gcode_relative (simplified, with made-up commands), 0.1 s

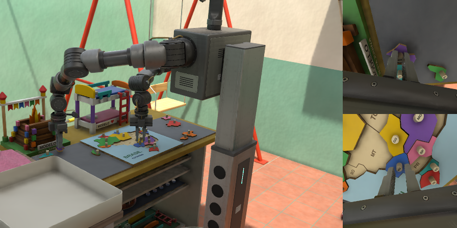R 352 106 54, -1 0 -100, -70 -71 1, 21. L 557 440 52, 0 0 -100, -94 34 0, 11. Base. Camera -889 1477 798, 58 -75 -31, -78 -63 7

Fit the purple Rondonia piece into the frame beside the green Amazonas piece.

T1 G91 G1 X-1.6 Y-5.3 Z5.2 A0.0 B0.0 C0.2 S20.7
T2 G91 G1 X-2.2 Y-4.7 Z5.8 A0.0 B-0.1 C2.5 S0.2
